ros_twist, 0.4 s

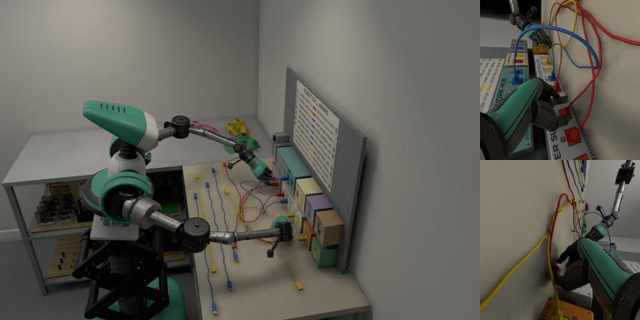R 688 -229 13, 63 34 -70, -47 88 0, 13, tips 15 27 124, 15 67 126, 7 43 74, -10 40 66, -21 39 59. L 701 123 57, 70 0 -72, 0 100 0, 17, tips 15 -25 125, 15 -70 125, 6 -43 74, -10 -40 66, -22 -39 59. Base. Camera 248 -1470 1091, 17 86 -48, 98 -19 -1

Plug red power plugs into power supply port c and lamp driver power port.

right_twist: {linear: {x: 0.000, y: 0.000, z: 0.001}, angular: {x: 0.00, y: 0.00, z: 0.00}}
right_gripper: {position: 0.006}
right_thumb: {thumb_x: -0.003, thumb_y: 0.010, thumb_z: 0.000}
right_index: {index_x: 0.000, index_y: -0.015, index_z: 0.000}
right_middle: {middle_x: 0.000, middle_y: 0.000, middle_z: 0.000}
right_ring: {ring_x: 0.000, ring_y: 0.000, ring_z: 0.000}
right_little: {little_x: 0.000, little_y: 0.000, little_z: 0.000}
left_twist: {linear: {x: 0.000, y: 0.000, z: 0.000}, angular: {x: 0.00, y: 0.00, z: 0.00}}
left_gripper: {position: 0.016}
left_thumb: {thumb_x: 0.000, thumb_y: 0.000, thumb_z: 0.000}
left_index: {index_x: 0.000, index_y: 0.000, index_z: 0.000}
left_middle: {middle_x: 0.000, middle_y: 0.000, middle_z: 0.000}
left_ring: {ring_x: 0.000, ring_y: 0.000, ring_z: 0.000}
left_little: {little_x: 0.000, little_y: 0.000, little_z: 0.000}
cmd_vel: {linear: {x: 0.000, y: 0.000}, angular: {z: 0.000}}
